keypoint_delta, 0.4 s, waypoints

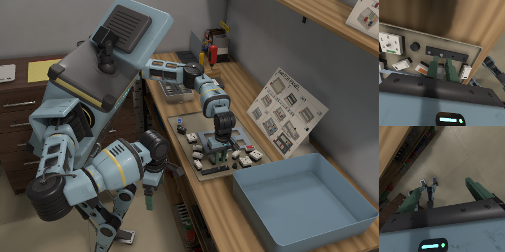R -81 833 761, 0 100 0, -21 0 -98, 110. L 169 963 1079, 0 100 0, -95 0 -33, 19. Base. Camera 1027, 2 59 81, 100 -4 0

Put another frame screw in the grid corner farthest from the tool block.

R500500500 L500535500502501501501501501 B500500500
